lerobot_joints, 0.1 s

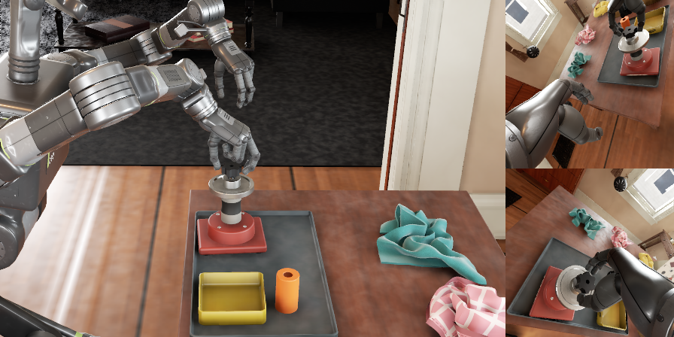R joints 137 23 -113 110 -97 71 -88, 499 -47 195, -1 0 -100, 100 -8 -1, 48, tips 16 16 124, 24 79 125, 6 78 125, -10 39 62, -21 39 56. L joints 91 59 -50 110 92 -87 10, 479 234 240, 0 0 -100, -76 64 0, 56, tips 15 -11 124, 24 -82 126, 7 -82 125, -10 -40 66, -21 -39 59. Torso joints 189. Base. Camera 591 -1506 945, -3 89 -46, 100 4 2
{"right_j1.pos": 136.8, "right_j2.pos": 23.2, "right_j3.pos": -113.0, "right_j4.pos": 110.2, "right_j5.pos": -97.0, "right_j6.pos": 70.9, "right_j7.pos": -88.2, "right_grip.pos": 50, "right_thumb_x.pos": 16.0, "right_thumb_y.pos": 15.5, "right_thumb_z.pos": 124.3, "right_index_x.pos": 23.5, "right_index_y.pos": 78.6, "right_index_z.pos": 125.4, "right_middle_x.pos": 6.0, "right_middle_y.pos": 77.8, "right_middle_z.pos": 125.1, "right_ring_x.pos": -9.6, "right_ring_y.pos": 39.2, "right_ring_z.pos": 61.6, "right_little_x.pos": -21.3, "right_little_y.pos": 38.8, "right_little_z.pos": 55.8, "left_j1.pos": 91.5, "left_j2.pos": 59.2, "left_j3.pos": -50.2, "left_j4.pos": 109.7, "left_j5.pos": 91.5, "left_j6.pos": -86.5, "left_j7.pos": 9.6, "left_grip.pos": 58, "left_thumb_x.pos": 15.0, "left_thumb_y.pos": -11.4, "left_thumb_z.pos": 124.3, "left_index_x.pos": 23.8, "left_index_y.pos": -82.3, "left_index_z.pos": 125.6, "left_middle_x.pos": 6.6, "left_middle_y.pos": -82.2, "left_middle_z.pos": 125.2, "left_ring_x.pos": -10.1, "left_ring_y.pos": -40.3, "left_ring_z.pos": 65.9, "left_little_x.pos": -21.1, "left_little_y.pos": -38.7, "left_little_z.pos": 59.3, "t1.pos": 188.9, "forward.pos": 0.0, "left.pos": 0.0, "turn_left.pos": 0.0}

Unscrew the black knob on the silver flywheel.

{"right_j1.pos": 137.7, "right_j2.pos": 12.2, "right_j3.pos": -114.8, "right_j4.pos": 101.5, "right_j5.pos": -87.9, "right_j6.pos": 86.2, "right_j7.pos": -62.5, "right_grip.pos": 50, "right_thumb_x.pos": 15.7, "right_thumb_y.pos": 15.1, "right_thumb_z.pos": 124.3, "right_index_x.pos": 23.4, "right_index_y.pos": 78.6, "right_index_z.pos": 125.4, "right_middle_x.pos": 6.0, "right_middle_y.pos": 78.5, "right_middle_z.pos": 125.1, "right_ring_x.pos": -9.6, "right_ring_y.pos": 39.9, "right_ring_z.pos": 62.9, "right_little_x.pos": -21.2, "right_little_y.pos": 39.0, "right_little_z.pos": 57.4, "left_j1.pos": 91.4, "left_j2.pos": 59.2, "left_j3.pos": -50.2, "left_j4.pos": 109.7, "left_j5.pos": 91.5, "left_j6.pos": -86.4, "left_j7.pos": 9.6, "left_grip.pos": 58, "left_thumb_x.pos": 15.2, "left_thumb_y.pos": -11.8, "left_thumb_z.pos": 124.4, "left_index_x.pos": 23.8, "left_index_y.pos": -82.5, "left_index_z.pos": 125.6, "left_middle_x.pos": 6.8, "left_middle_y.pos": -81.9, "left_middle_z.pos": 125.4, "left_ring_x.pos": -10.2, "left_ring_y.pos": -40.5, "left_ring_z.pos": 66.1, "left_little_x.pos": -20.7, "left_little_y.pos": -38.7, "left_little_z.pos": 59.4, "t1.pos": 189.4, "forward.pos": 0.0, "left.pos": 0.0, "turn_left.pos": 0.0}
